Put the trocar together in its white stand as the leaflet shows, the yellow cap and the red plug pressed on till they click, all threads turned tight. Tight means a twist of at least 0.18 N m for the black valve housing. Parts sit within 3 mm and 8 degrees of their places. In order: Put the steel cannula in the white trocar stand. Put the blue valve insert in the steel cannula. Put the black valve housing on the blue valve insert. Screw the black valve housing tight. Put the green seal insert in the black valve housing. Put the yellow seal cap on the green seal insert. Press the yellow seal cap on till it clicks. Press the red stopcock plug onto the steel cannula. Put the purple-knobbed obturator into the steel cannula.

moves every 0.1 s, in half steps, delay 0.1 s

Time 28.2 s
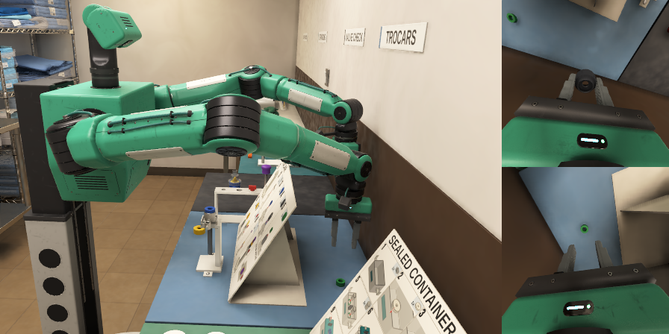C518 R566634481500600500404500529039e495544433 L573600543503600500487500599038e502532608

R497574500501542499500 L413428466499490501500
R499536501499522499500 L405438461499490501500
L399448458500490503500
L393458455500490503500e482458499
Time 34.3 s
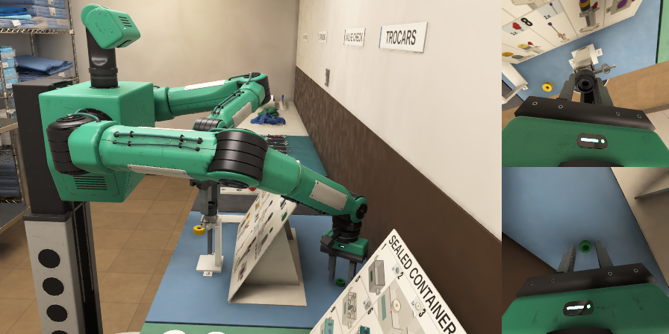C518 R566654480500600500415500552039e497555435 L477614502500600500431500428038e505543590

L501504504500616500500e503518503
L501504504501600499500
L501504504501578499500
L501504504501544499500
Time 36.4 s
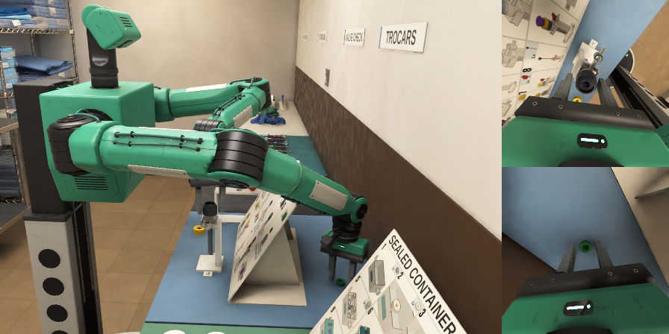C518 R566654480500600500415500552039e497555435 L478615502500600500412500453050e506545590

L497498503501382499500e497484497
L497498503501382499500
L497498500500382500500e496480499
L497500500500382500500
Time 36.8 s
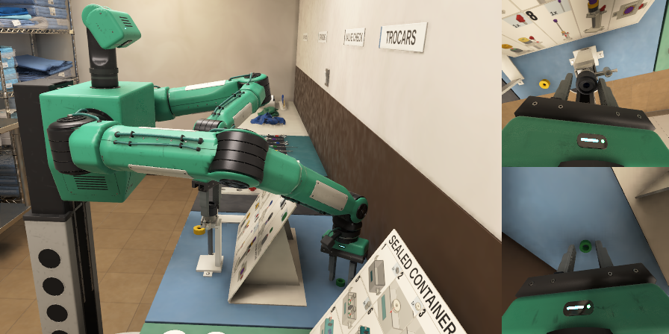C518 R566654480500600500415500552039e497555435 L477615502500600500476500403050e505541589

L499498501500382500500
L497498503500382500500e494478497
L497498503501382499500
L499498501501380499500
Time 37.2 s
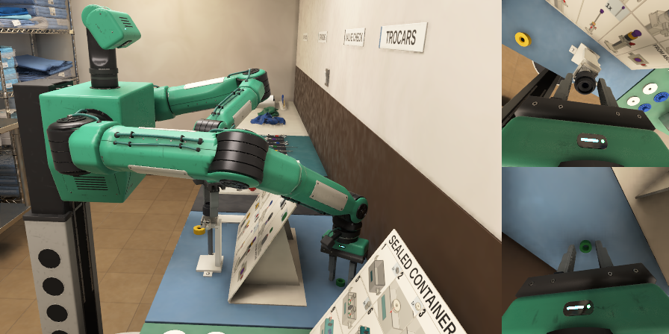C518 R566654480500600500415500552039e497555435 L478615502500600500557500418050e504536588

L499498501500380500500e494480497
L497498503500382500500
L497498503500382500500e491474497
L497500503500382500500
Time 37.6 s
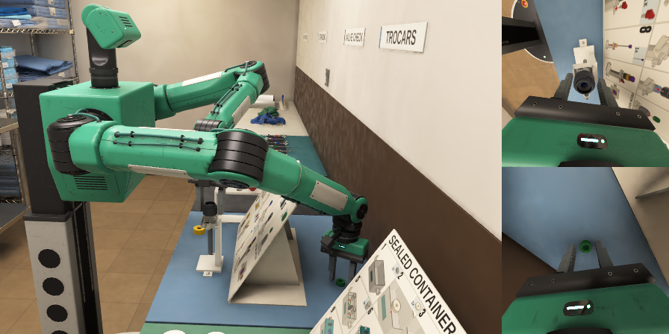C518 R566654480500600500415500552039e497555435 L477615502500600500599500489050e502531587

L499498501500382500500e490472493
L497498500500396500500
L497498503500418500500
L497498503500450500500
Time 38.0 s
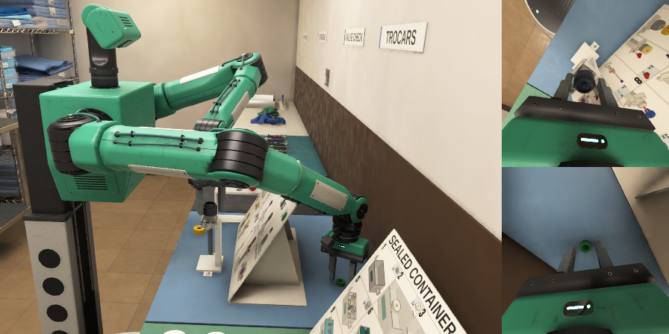C518 R566654480500600500415500552039e497555435 L477615502500600500579500562050e500526586

L500498503500478500500
L499498501
hold
L497498503500502500460
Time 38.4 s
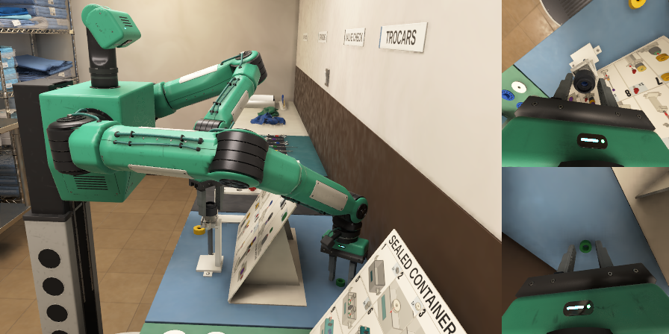C518 R566654480500600500415500552039e497555435 L478615502500600500568500573050e500525586

L497498503500502500460
L497498503500500500460
L497500503500500500490
L497500503500502500490
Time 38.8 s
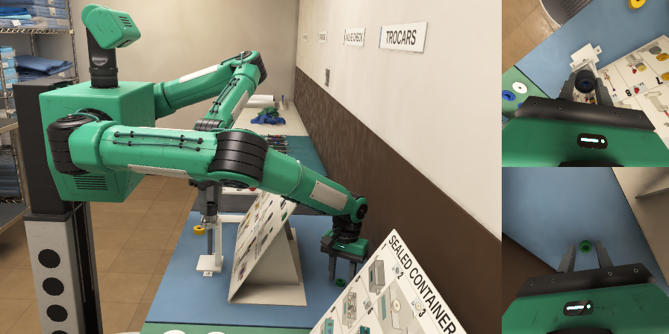C518 R566654480500600500415500552039e497555435 L477615502500600500568500573038e500525586

L497500503500528500490e501506501
L497500503500560500500
L497500503500590500500
L499500504500610500500e513534510
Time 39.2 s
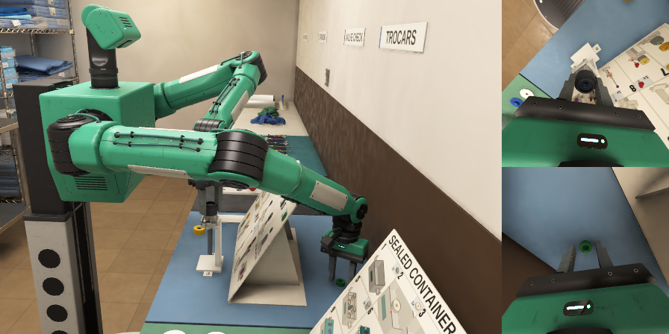C518 R566654480500600500415500552039e497555435 L477615502500600500586500551038e501528586

L499500504499620501500
L499500504500622500500e511532508
L499500504500620500500
L499500504500620500500e509526508
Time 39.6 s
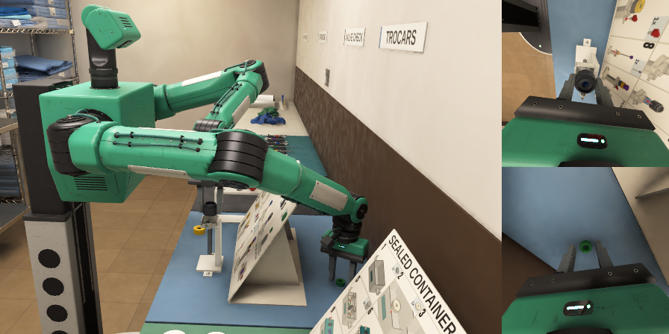C518 R566654480500600500415500552039e497555435 L477615502500600500595500469038e503534588

L499500504500622500500
L499500504500622500500e507526507
L499500504500622500500
L499500504500622500500e506522506
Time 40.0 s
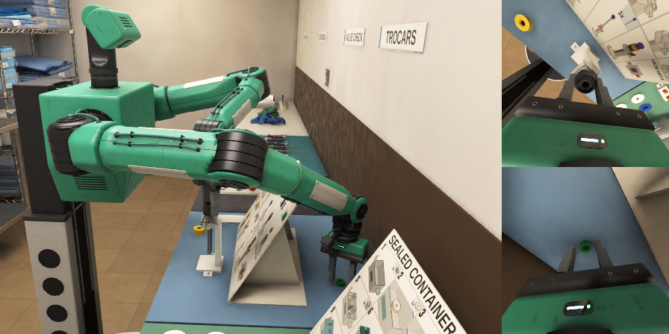C518 R566654480500600500415500552039e497555435 L477615502500600500538500408038e504539589

L499500504500620500500
L500500506501620499500
L501500504501622499500e504518504
L501500504500622500500
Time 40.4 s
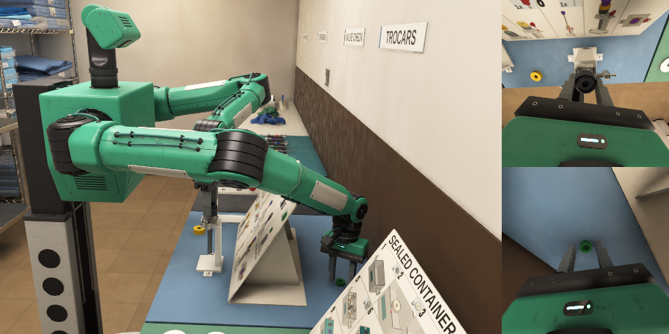C518 R566654480500600500415500552039e497555435 L477615502500600500455500411038e505544590

L501500504500622500500e503516503
L501500504500620497500
L501500504500604497500
L501500504500584497500e501510501
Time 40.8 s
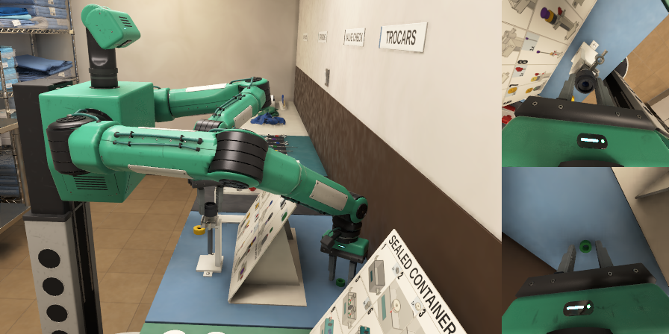C518 R566654480500600500415500552039e497555435 L477615502500600500403500476038e506547590

L501500504501552499500
L501500504501522499500
hold
hold
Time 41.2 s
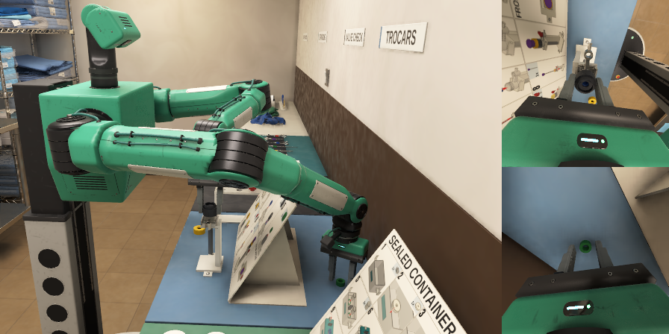C518 R566654480500600500415500552039e497555435 L477615502499600500400499508038e506548590

L499498501500500500500
hold
hold
hold
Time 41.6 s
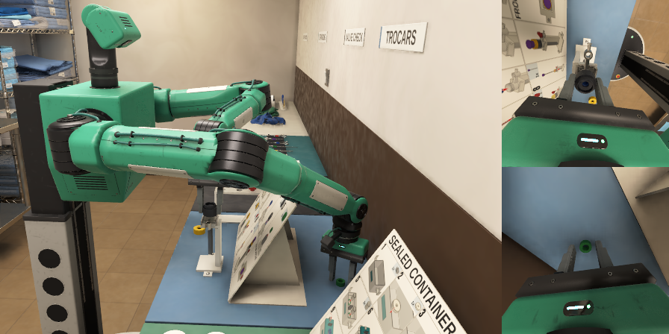C518 R566654480500600500415500552039e497555435 L477615502499600500400499508038e506548590

L497498503499500499512
hold
hold
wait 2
L499500501501478499500
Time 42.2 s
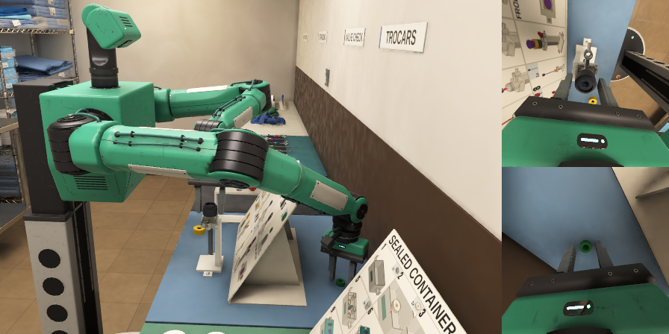C518 R566654480500600500415500552039e497555435 L477615502499600499400499508050e506548590

L500500503501444499500
L500500503501412499500
L500498503500392500500e497484500
L499498501500382500500
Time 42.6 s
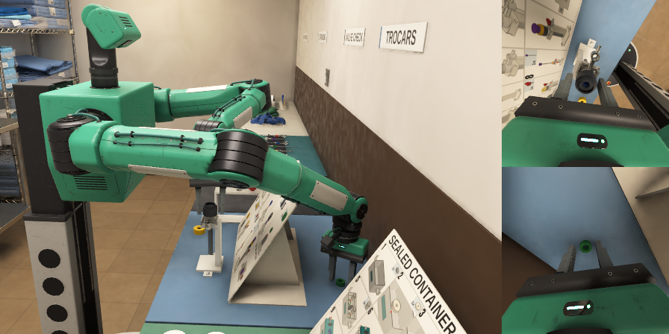C518 R566654480500600500415500552039e497555435 L477615502500600500407500464050e506546590

L499498501500378500500
L496498501501376499500e499490499
L497498503501376499500e496480496
L497498503500376500500
